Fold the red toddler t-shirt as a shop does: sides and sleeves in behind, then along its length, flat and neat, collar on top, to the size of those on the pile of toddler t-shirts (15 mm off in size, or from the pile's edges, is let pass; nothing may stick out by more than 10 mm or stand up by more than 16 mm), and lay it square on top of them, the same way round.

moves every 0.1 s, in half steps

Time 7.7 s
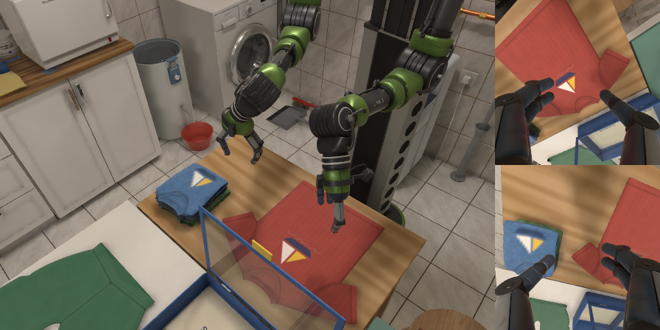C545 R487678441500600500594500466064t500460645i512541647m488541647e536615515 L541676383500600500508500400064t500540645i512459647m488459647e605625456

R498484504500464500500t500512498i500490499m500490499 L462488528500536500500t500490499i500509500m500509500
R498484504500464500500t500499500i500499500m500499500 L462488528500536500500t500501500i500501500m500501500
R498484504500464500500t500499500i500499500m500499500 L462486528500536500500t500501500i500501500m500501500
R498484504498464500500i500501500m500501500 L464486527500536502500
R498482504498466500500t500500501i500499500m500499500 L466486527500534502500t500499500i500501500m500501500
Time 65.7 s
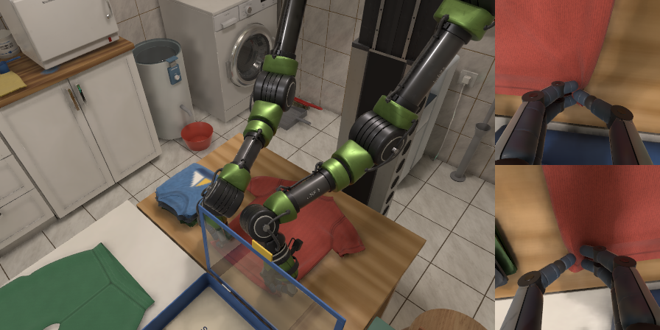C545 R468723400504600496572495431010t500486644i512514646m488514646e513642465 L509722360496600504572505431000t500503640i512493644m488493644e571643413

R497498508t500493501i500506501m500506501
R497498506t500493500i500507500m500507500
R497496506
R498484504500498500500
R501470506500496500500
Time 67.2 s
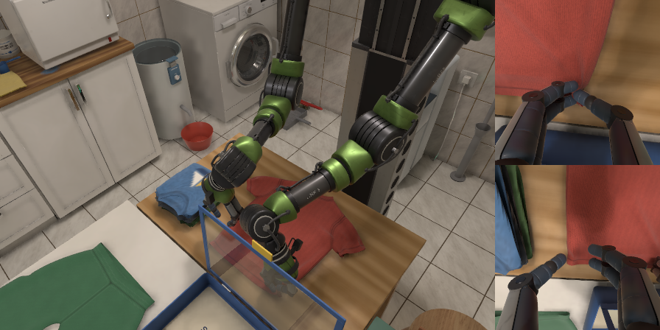C545 R475705407505600497586494449032t500475646i512524646m488524646e521651479 L509722360496600504572505431000t500503640i512493644m488493644e571643413

R570468538500478500500
R574472539500476500500
R578476539500474500500
R578480537502474500500
R576486537502476498500
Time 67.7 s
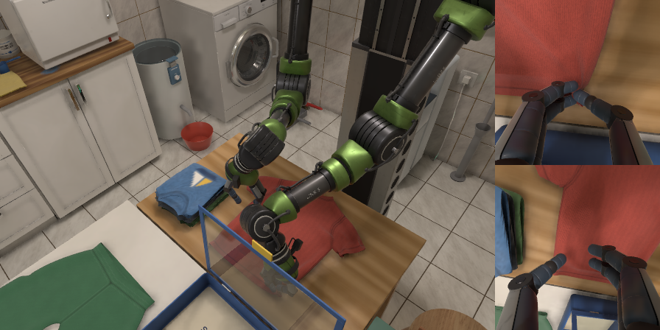C545 R491699415505600498594495466032t500475646i512524646m488524646e530656492 L509722360496600504572505431000t500503640i512493644m488493644e571643413

R573490533500478498500
R571494534500482498500
R569494532500482500500
R567496530500484500500
R567496528500484500500
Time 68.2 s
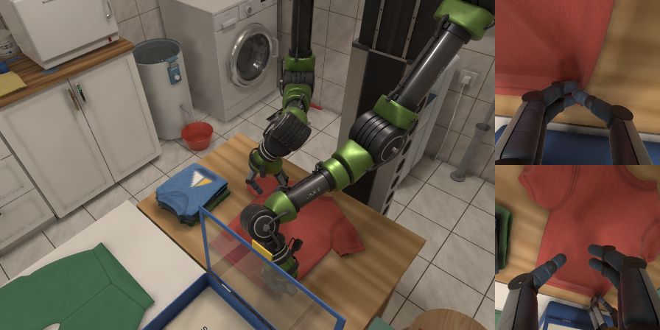C545 R507697422505600499598495481032t500475646i512524646m488524646e535659503 L509722360496600504572505431000t500503640i512493644m488493644e571643413

R567496526500486500500
R565498526502486498500
R563498524502486498500
R560498523500486498500
R558498521500488500500
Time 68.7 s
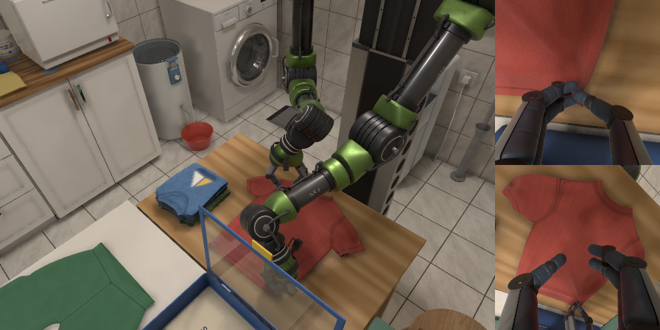C545 R521697427505600500599495491032t500475646i512524646m488524646e537660510 L509722360496600504572505431000t500503640i512493644m488493644e571643413

R554498521500488500500
R550498517500490500500
R548500518500490498500
R543498514500492498500
R537498513500492498500
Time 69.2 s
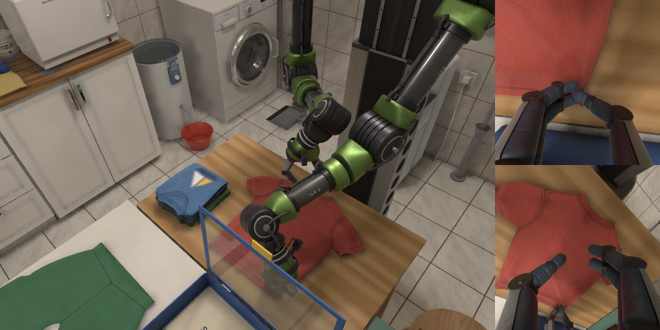C545 R532697431505600500600495499032t500475646i512524646m488524646e537660514 L509722360496600504572505431000t500503640i512493644m488493644e571643412

R525500508
R513500505
hold
hold
hold
L502504502496500498500
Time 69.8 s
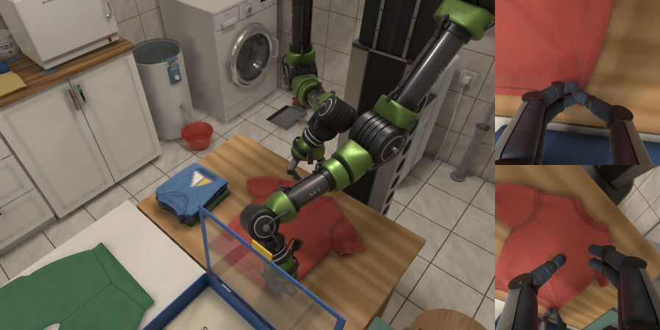C545 R535697432506600500600494502032t500475646i512524646m488524646e537660515 L509723360496600504572505431000t500503640i512493644m488493644e571643412

L502508502493500495500t500483490
L502510500t500489495i500513495m500511495
L504506498t500503502i500501500m500499500
L506502495t500515505i500491502m500490502
L508500495t500515505m500491502
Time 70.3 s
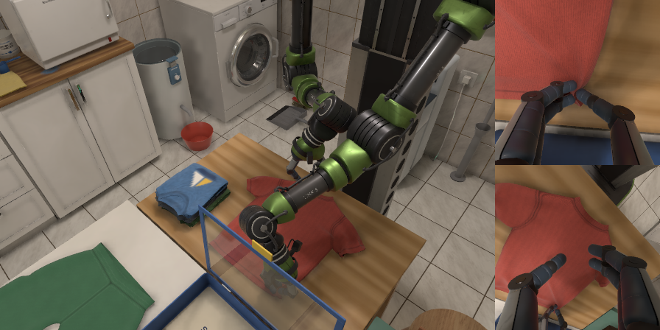C545 R535697432506600500600494502032t500475646i512524646m488524646e537660515 L510724359499600501572502431005t500511643i512489646m488489645e569642412

L508500495t500519504i500486502m500486502
L508498495t500507501
L508500495t500507500i500485500m500485501
L508500495i500488500m500488501
Li500490500m500491500
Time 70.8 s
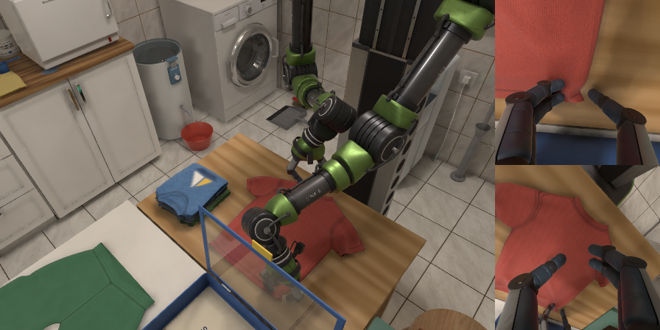C545 R535697432506600500600494502032t500475646i512524646m488524646e537660515 L511724358499600501572502431035t500525645i512472646m488472647e570643412

hold
Li500498500m500497500
Li500501500m500499500
Li500502500m500501500
Li500503501m500502501
R496498504 L504490502504496504500i500504501m500503501
R489498511500498500500 L508472501509492511500i500505500m500504500
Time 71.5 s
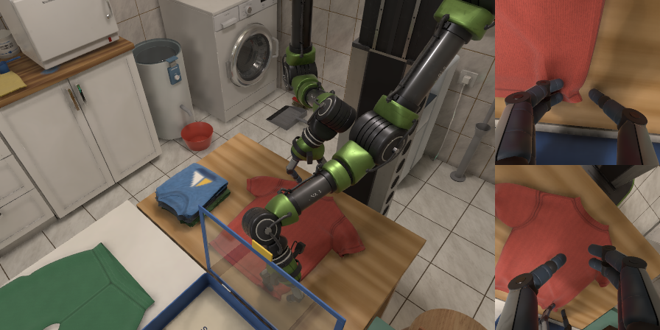C545 R535697432506600500600494502032t500475646i512524646m488524646e537660515 L512723358497600503573504432036t500525645i512472647m488472647e571643412

R481496516 L510458499514488517500m500504500
R478496518 L512450499518486520500
R476496518500498502500 L512452499518484520500m500502500
R476496518 L514460501516482521500i500501500
R476496518 L516470502514478519500
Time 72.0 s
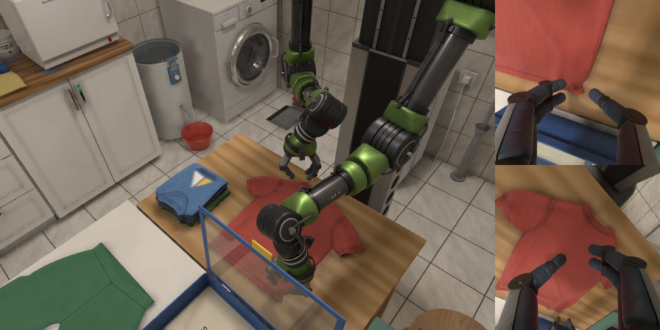C545 R529696436506600501600494503032t500475646i512524646m488524646e536660519 L514714358481597513579523443033t500525645i512475647m488475647e579647412

R476496518500498500500 L516476502512474517500
R474494519 L518482502509472515500
R474494521500498500500 L520484504509470515500
R472496521500498500500 L523488506509468515500
R472496521 L523488506507468515500t500499500m500501500
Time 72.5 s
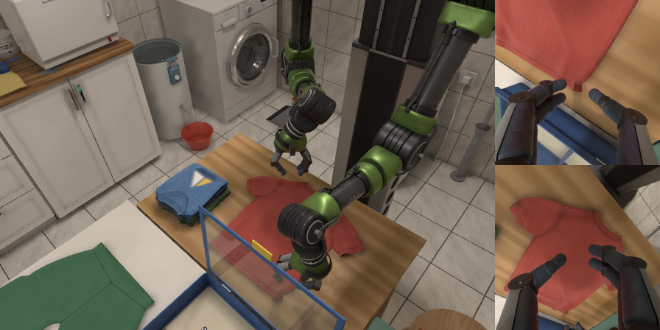C545 R523695440506600501600494505032t500475646i512524646m488524646e537659523 L518710359466593514586537464033t500525645i512476647m488476647e586650413

R472496521500498502500 L523490506505466516500
R472494523500498502500 L523490506505466516500
R470494523 L523490508503464514500
R470494523500498500500 L525490508503464514500
R470496523500496500500 L525492510501462512500
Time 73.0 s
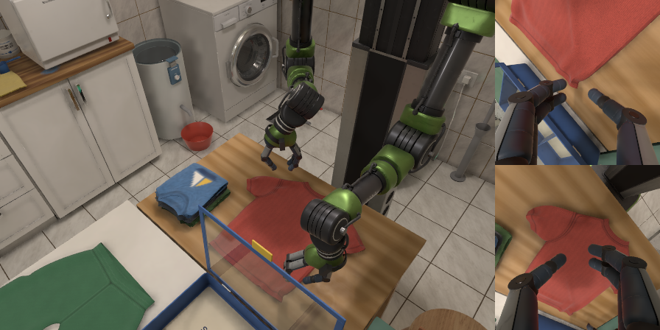C545 R516694444506600501600494506032t500475646i512524646m488524646e538659528 L522708360453588506587547489031t500524645i512476647m488476647e594654418

R470494521 L525494510501462512500
R468494523 L525494512501460512500
R468494523 L527494512499460512500
R468494523500498500500 L525494512499460510500
R468494523 L525494514499458508500
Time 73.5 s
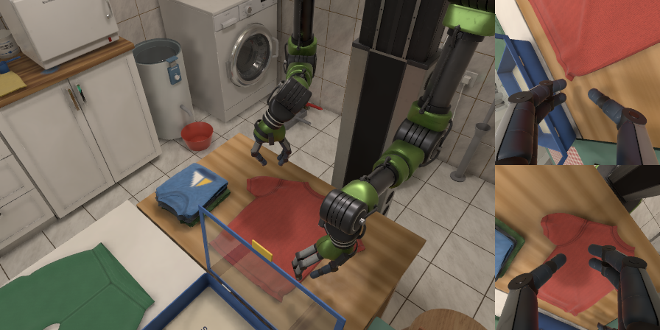C545 R509693449506600501599494508032t500475646i512524646m488524646e540658531 L528707361446584490582555516031t500524645i512476647m488476647e603657425

R466494523500498502500 L525496514499458508500
R466494523500498502500 L526496516499458506500i500501500
R468492523 L526496516499458506500
R468492525 L526498516498458504500
R468494523500498500500 L526498518498456502500
